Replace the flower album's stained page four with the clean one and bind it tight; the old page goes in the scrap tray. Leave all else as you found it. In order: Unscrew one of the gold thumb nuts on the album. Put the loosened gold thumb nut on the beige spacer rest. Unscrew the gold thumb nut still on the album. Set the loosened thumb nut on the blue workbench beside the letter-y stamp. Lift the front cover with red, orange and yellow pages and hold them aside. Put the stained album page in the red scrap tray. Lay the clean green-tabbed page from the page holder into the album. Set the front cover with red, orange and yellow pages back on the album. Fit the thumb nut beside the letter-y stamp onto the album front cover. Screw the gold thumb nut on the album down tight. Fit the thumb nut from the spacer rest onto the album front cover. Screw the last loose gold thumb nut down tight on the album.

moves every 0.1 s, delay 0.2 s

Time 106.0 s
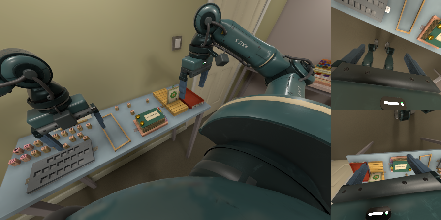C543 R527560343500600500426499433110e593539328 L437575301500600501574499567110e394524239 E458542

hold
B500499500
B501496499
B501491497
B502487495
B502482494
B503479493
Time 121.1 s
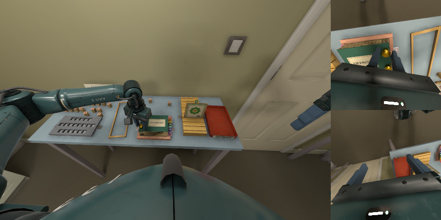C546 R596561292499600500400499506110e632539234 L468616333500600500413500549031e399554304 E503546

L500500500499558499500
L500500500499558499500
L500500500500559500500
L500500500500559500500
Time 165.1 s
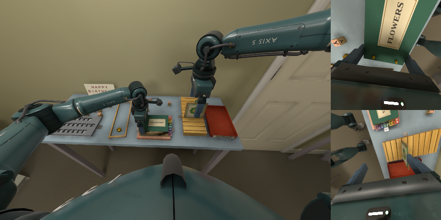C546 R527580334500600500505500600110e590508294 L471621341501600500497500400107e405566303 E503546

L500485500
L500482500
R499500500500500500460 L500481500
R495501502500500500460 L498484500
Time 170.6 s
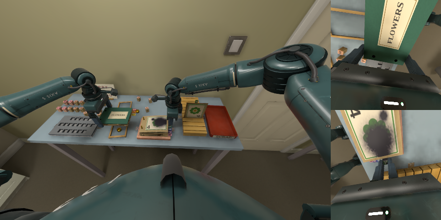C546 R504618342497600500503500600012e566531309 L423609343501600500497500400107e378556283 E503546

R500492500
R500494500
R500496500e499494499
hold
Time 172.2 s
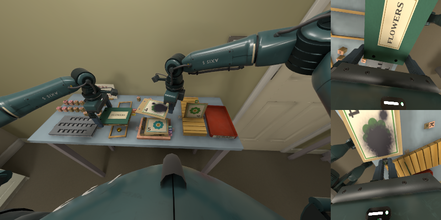C546 R505595342497600501533500594012e569516305 L423609343501600500497500400107e378555283 E503546

R525486497500519500500
R533493496500519500500e525487486
R538498495499519499500
R540500494499519499500
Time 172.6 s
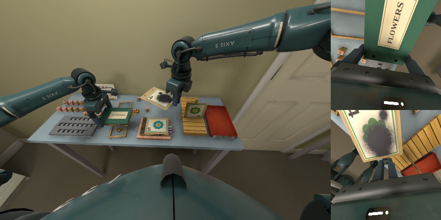C546 R511584341497600502558500581012e575509301 L423609343501600500497500400107e378555283 E503546

R540500494500519500500
R540500495500519500500
R540500495500518500500
R540500495499518499500
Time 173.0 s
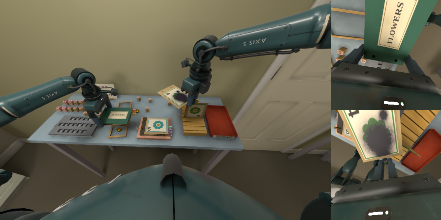C546 R527583339497600503578500562012e587505294 L423609343501600500497500400107e378555283 E503546

R540500495499519499500e530507482
R540500495500519500500e531510481
R540501495500519500500e532514480
R540500495500519499500e529514480
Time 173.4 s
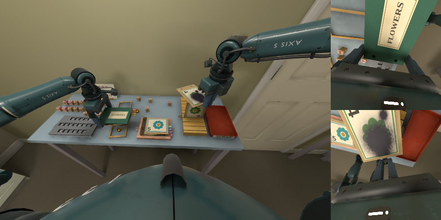C546 R544583337499600503592500539012e599506286 L423609343501600500497500400107e378555283 E503546

R539501495500519499500e528518479
R538501496500518500500e525516478
R535507496499516500500
R528513496499513499500e515515487
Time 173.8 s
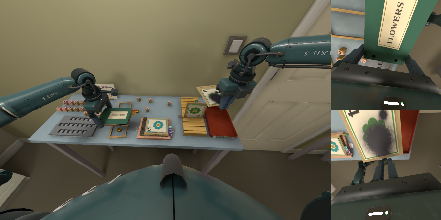C546 R561584334499600504599500512012e611513278 L423609343501600500497500400107e378556283 E503546

R519524498500509499500e512519493
R510532499500505500500e507518499
R504538500
R501542500
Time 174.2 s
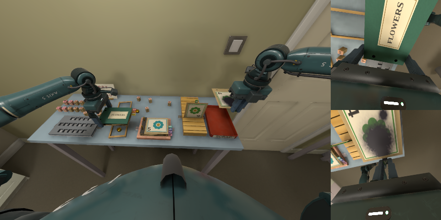C546 R573589333500600503600500493012e618519272 L423609343501600500497500400107e378555283 E503546

R500544500501500500500e500522508
R500543499e500523507
R500538499
R500532500
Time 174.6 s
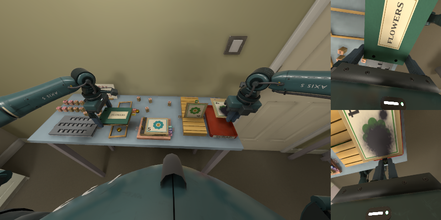C546 R574606333500600503600500491012e618527275 L423609343501600500497500400107e378555283 E503546

R500523500500500500500
R500515500
R500507500
hold
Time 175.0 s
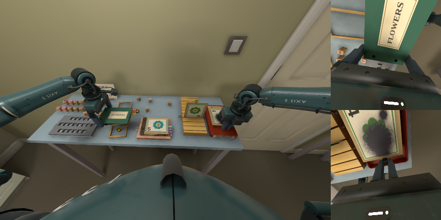C546 R574620333500600503600500491012e618533277 L423609343501600500497500400107e378555283 E503546

hold
R500501500
R500504500
R500509500499500500500
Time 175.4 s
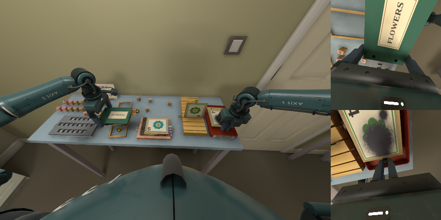C546 R574622333500600503600500491012e617534278 L423609343501600500497500400107e378555283 E503546

R500513500
R500514500499500500500
R500513500499500500500
R500511500499500500500
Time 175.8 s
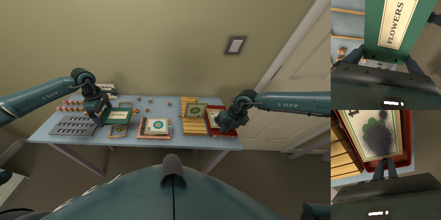C546 R574626333500600502600500491012e617535279 L423609343501600500497500400107e378555283 E503546

R500508500499500500500
R500506500499500500500
R500504500
hold
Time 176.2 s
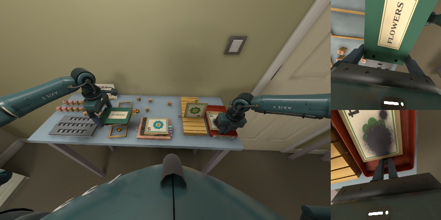C546 R574630333500600501600500491012e615537281 L423609343501600500497500400107e378555283 E503546

R500500500499500500517
hold
hold
hold
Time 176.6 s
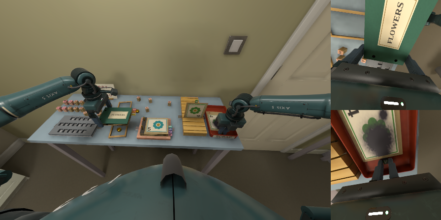C546 R574631333500600500600500491019e615538281 L423609343501600500497500400107e378555283 E503546

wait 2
R500495500500500500505
R500489500
R500478500
R500469500
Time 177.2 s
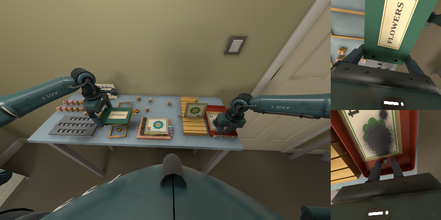C546 R574630333500600499600500491032e615538281 L423609343501600500497500400107e378555283 E503546

R500458500e506480489
R500451500
R500447500500500500500
R499447501
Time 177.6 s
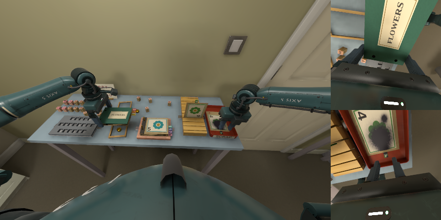C546 R574618333500600500600500491034e617532278 L423609343501600500497500400107e378556283 E503546

R498450502500497500500
R495455503500493500500
R488465506500485500500
R481475510501475500500e487486513
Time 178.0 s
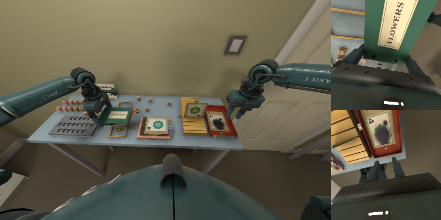C546 R574595333500600500600500492034e619525274 L423608343501600500497500400107e378555283 E503546

R473487515501465499500
R467496518501458499500
R463502520501453500500
R462503521502451500500
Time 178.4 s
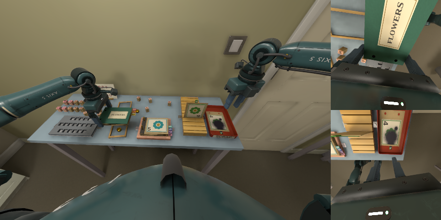C546 R566584337500600501597500525034e614520278 L423608343501600500497500400107e378555283 E503546

R463503521502451499500
R463503520502452499500e470501525
R467503517502458499500
R473502514502465500500
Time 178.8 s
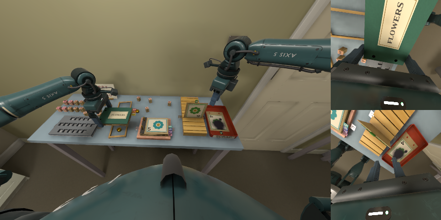C546 R551585345501600502559498581034e603521290 L423609343501600500497500400107e378555283 E503546

R482502510501476500500
R490501507500485500500
R495500503500493500500
hold
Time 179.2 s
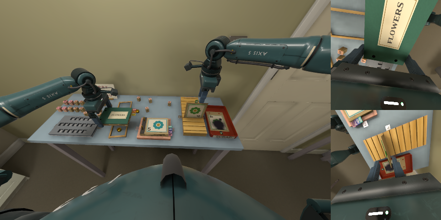C546 R539586351500600504512496599034e594522297 L423609343501600500497500400107e378555283 E503546

R500500500
hold
hold
R501506500
R501513500500500500491
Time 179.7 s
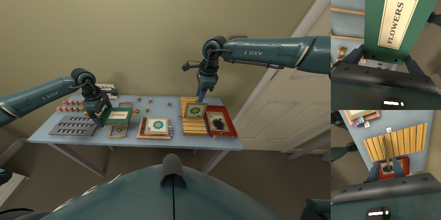C546 R538586352500600504506496600034e592523298 L423609343501600500497500400107e378555283 E503546

R500517500
R500517501
R500518500
R500518501
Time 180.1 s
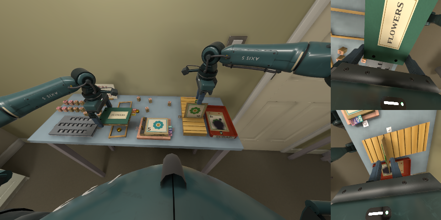C546 R538592352500600504506496600025e592525299 L423609343501600500497500400107e378555283 E503546

R500515501
R500510500
hold
hold
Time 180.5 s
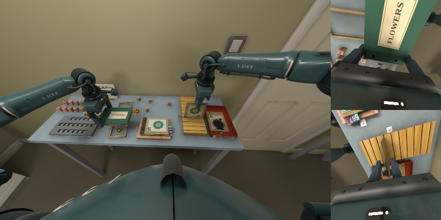C546 R538598353500600503506497600025e592528299 L423609343501600500497500400107e378555283 E503546

R500500500
R500500500500500500474
hold
hold
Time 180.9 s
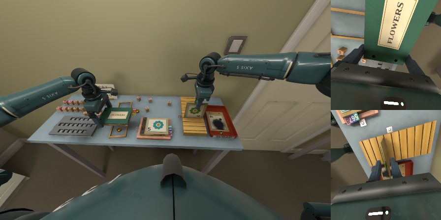C546 R538599353500600504506496600025e592529300 L423609343501600500497500400107e378555283 E503546

hold
hold
hold
hold
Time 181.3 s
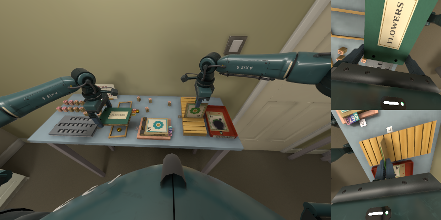C546 R538599353500600504506496600004e592529300 L423609343501600500497500400107e378555283 E503546

hold
R500497500
R500493500
R500487500
R500482499
R500479499
R499480499
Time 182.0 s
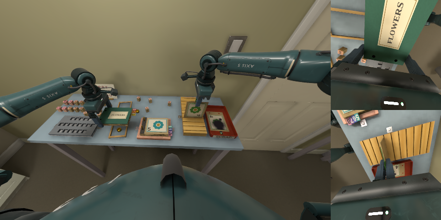C546 R538596353500600504506496600004e592528299 L423609343501600500497500400107e378555283 E503546

R498485499499502501500
R496491498497504503500
R493496496494507506500e499499500
R491498495492509508500
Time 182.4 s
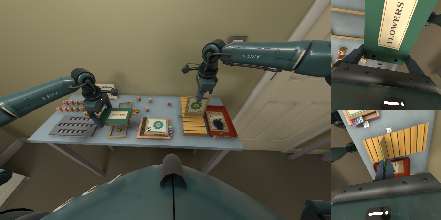C546 R538588352499600503507497600004e592524298 L423609343501600500497500400107e378555283 E503546

R489498494491511510500
R488499494490512511500
R487499494490513511500
R487498494490513511500
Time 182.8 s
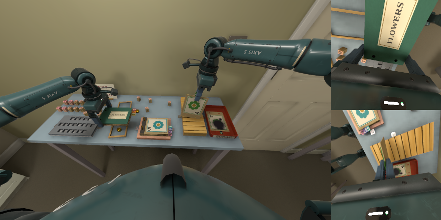C546 R534587350488599494518508598004e592525299 L423609343501600500497500400107e378555283 E503546

R487497494490512511500
R487497495490512511500
R487498495490512511500
R487498495490512511500
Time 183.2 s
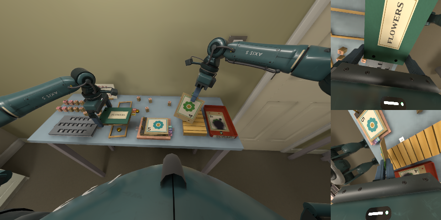C546 R529586348471594484533526591004e594529299 L423609343501600500497500400107e378555283 E503546

R487497495490513511500
R487497495490513511500
R487499495490512511500
R487501496490512511500
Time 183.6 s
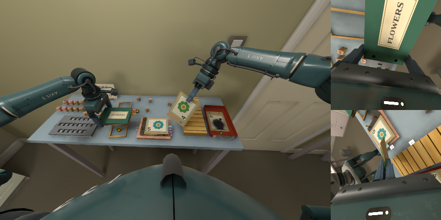C546 R523585346453585478543544579004e596534298 L423609343501600500497500400107e378555283 E503546

R488505496489512511500
R488509496489512511500
R488511496490513511500
R488512496490513511500
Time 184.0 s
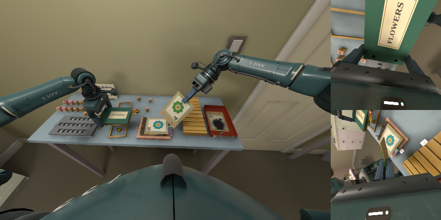C546 R518586344436573476547562563004e598539297 L423609343501600500497500400107e378555283 E503546

R488513497490512511500
R488513497490512511500
R488513497490513511500
R488513497490513511500
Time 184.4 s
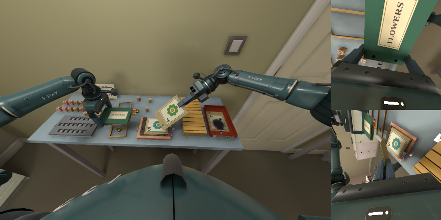C546 R513591342421558479545577544004e601548294 L423609343501600500497500400107e378555283 E503546

R489513498490512511500
R489513498490512511500
R489513498490512511500
R489512498490512510500
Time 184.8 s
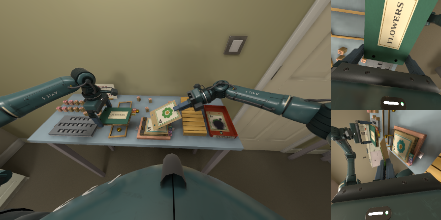C546 R508596341410542487538589524004e604557291 L423609343501600500497500400107e378555283 E503546

R491512499491511509500
R492510499493510508500
R495507499495507506500
R497504499497504504500
